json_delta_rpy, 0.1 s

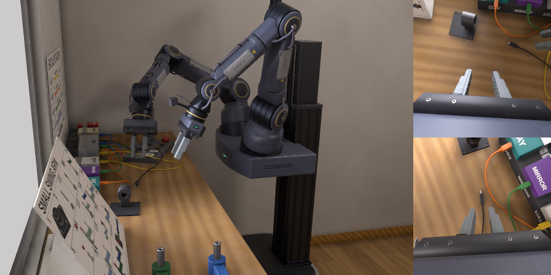R 526 186 96, 14 41 -90, 94 -34 -1, 25. L 419 338 142, 44 0 -90, 1 -100 0, 40. Base. Camera 645 1603 548, -24 -93 -27, -97 24 1

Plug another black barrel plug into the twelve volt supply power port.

{"right": {"position": {"x": 1.2, "y": 6.1, "z": -12.9}, "rotation": {"roll": 0.0, "pitch": 0.0, "yaw": 0.5}}}
